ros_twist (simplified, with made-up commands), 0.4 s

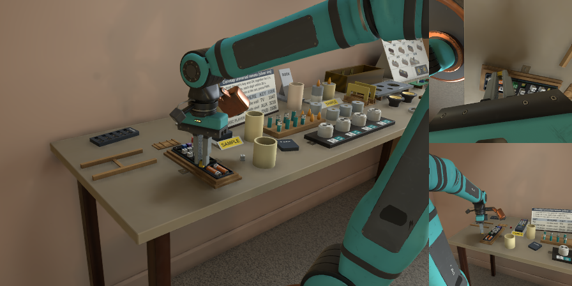R 368 216 63, -1 0 -100, 72 70 0, 10. Camera -440 479 470, 86 -31 -39, -33 -94 3

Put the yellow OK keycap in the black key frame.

twist: {linear: {x: 0.003, y: -0.083, z: -0.001}, angular: {x: 0.00, y: -0.01, z: 1.77}}
gripper: {position: 0.008}
